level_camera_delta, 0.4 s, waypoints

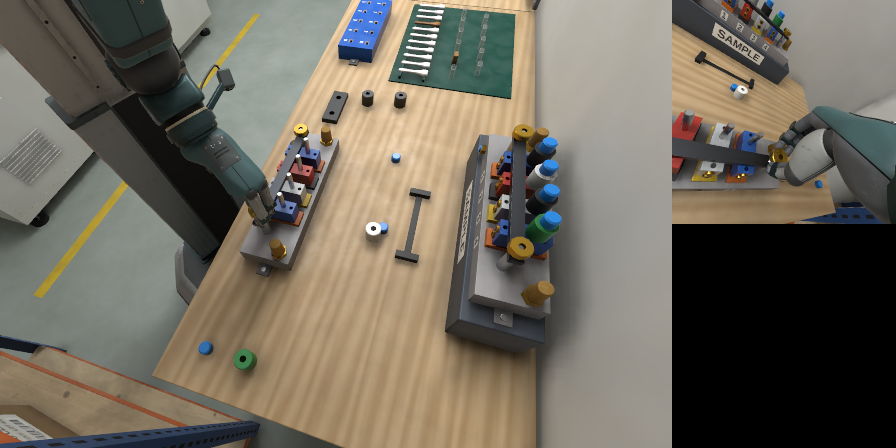R -146 421 280, 0 100 -2, 70 -2 -72, 20, tips 16 28 124, 21 63 125, 4 63 125. Base. Camera 524, -4 86 50, 100 5 0

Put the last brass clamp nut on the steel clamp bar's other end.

R501503497500501500486t502515496i499490497m500495498 B500500500
